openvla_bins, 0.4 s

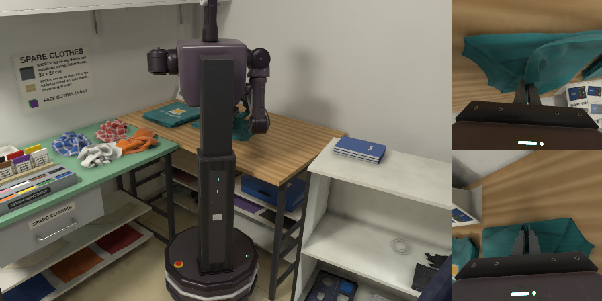R 138 -243 2267, -1 49 87, 73 60 -33, 8. L 32 -182 2139, 16 48 86, -77 -48 41, 6. Base. Camera 1661, 2 -90 -43

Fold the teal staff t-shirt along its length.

148 154 124 132 128 131 14 147 154 124 128 128 128 17 128 128 128
